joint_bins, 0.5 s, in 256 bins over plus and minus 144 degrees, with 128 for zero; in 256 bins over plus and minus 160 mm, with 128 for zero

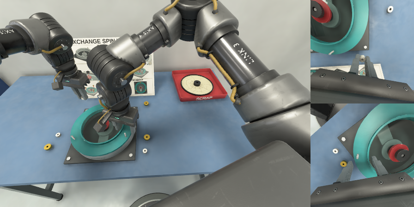R joints 111 3 -108 114 -65 11 59, 420 -26 73, 1 2 -100, 63 77 2, 57. L joints 109 2 -121 60 -72 31 -68, 639 111 105, 0 0 -100, 58 81 0, 17. Torso joints 653. Base. Camera 123 -30 527, 62 -26 -74, -39 -92 0

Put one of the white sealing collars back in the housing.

132 131 132 137 127 131 130 131 129 123 130 132 129 127 150 0 127 128 128 128
